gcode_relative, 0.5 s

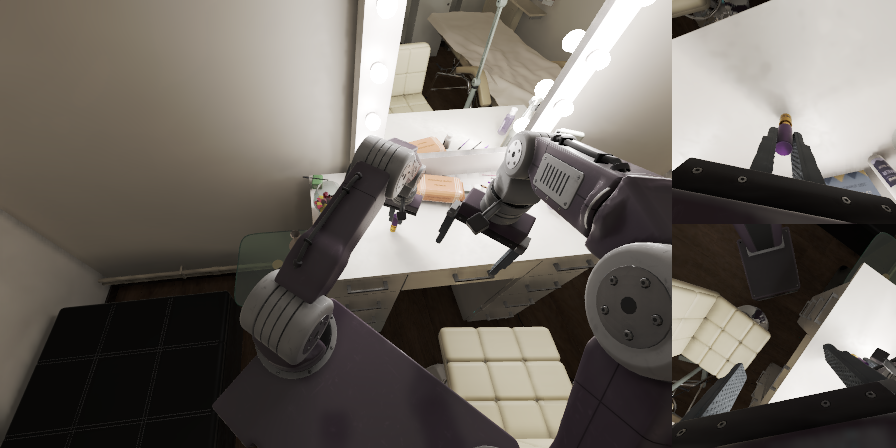R 407 18 317, 0 0 -100, 0 100 0, 110. L 569 245 67, 17 5 -98, -26 96 0, 20. Camera -1 46 850, 45 36 -82, 62 -78 0

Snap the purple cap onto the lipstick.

T2 G91 G1 X-0.4 Y-0.5 Z-11.2 A0.0 B0.0 C0.0 S0.0
